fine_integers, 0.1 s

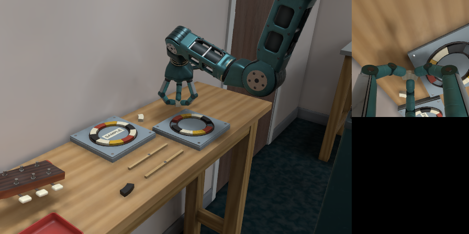R 439 -81 45, 1 0 -100, -48 88 -1, 21, tips 0 -19 136, 16 9 136, -16 9 136. Base. Camera -85 801 508, 46 -77 -45, -85 -53 3
43922,-8079,4466,-7817,30388,-89,2095,0,-1917,13563,1574,909,13624,-1643,948,13610,0,0,0

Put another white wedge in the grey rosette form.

37902,-6888,4460,-4733,31022,43,589,0,-1788,13466,1220,735,13407,-1147,651,13323,7,-1,-1
